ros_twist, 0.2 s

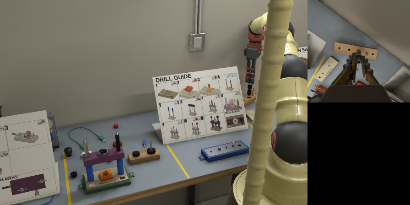R 712 -400 137, 0 0 -100, 54 -84 0, 13. Base. Camera -503 656 765, 83 -33 -44, -39 -92 -3

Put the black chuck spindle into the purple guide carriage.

twist: {linear: {x: 0.008, y: 0.080, z: 0.167}, angular: {x: -0.14, y: -0.26, z: 0.04}}
gripper: {position: 0.007}
cmd_vel: {linear: {x: 0.000, y: 0.000}, angular: {z: 0.00}}
